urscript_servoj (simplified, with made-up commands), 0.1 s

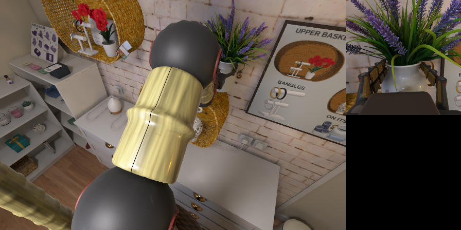R joints -7 -1 55 87 10 -58 -6, 801 59 731, 99 -3 12, -2 -100 -1, 100. Torso joints 540. Base. Camera 8 -70 1113, 63 33 -70, 47 -88 0
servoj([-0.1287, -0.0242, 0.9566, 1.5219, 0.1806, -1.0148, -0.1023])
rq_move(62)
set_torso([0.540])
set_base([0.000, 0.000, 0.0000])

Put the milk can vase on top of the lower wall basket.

servoj([-0.2045, -0.0002, 0.9416, 1.4938, 0.2676, -1.0166, -0.1629])
rq_move(79)
